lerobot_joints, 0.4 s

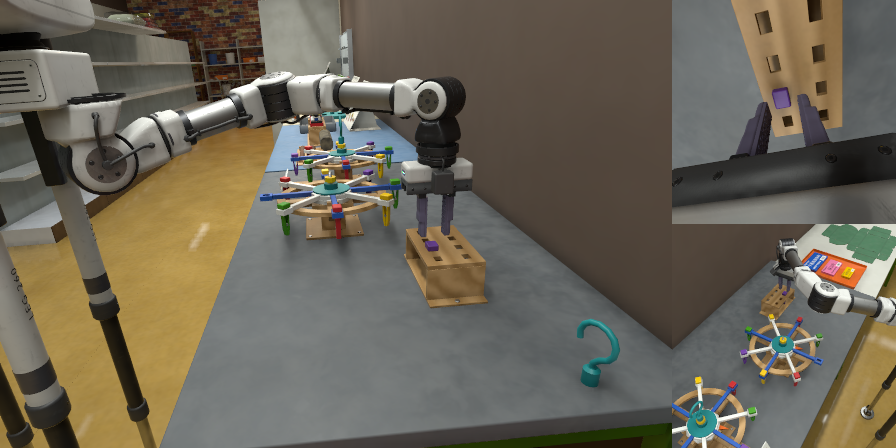R joints -28 102 93 84 78 89 -138, 800 -139 110, -1 1 -100, 99 -13 -1, 31. Torso joints 605. Base. Camera 497 -791 402, 18 92 -36, 98 -21 -6
{"j1.pos": -28.0, "j2.pos": 101.8, "j3.pos": 93.1, "j4.pos": 83.6, "j5.pos": 77.7, "j6.pos": 89.0, "j7.pos": -137.6, "grip.pos": 28, "t1.pos": 604.8, "forward.pos": 0.0, "left.pos": 0.0, "turn_left.pos": 0.0}

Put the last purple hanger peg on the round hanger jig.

{"j1.pos": -28.4, "j2.pos": 101.6, "j3.pos": 93.3, "j4.pos": 84.6, "j5.pos": 78.4, "j6.pos": 88.2, "j7.pos": -137.6, "grip.pos": 28, "t1.pos": 604.7, "forward.pos": 0.0, "left.pos": 0.0, "turn_left.pos": 0.0}
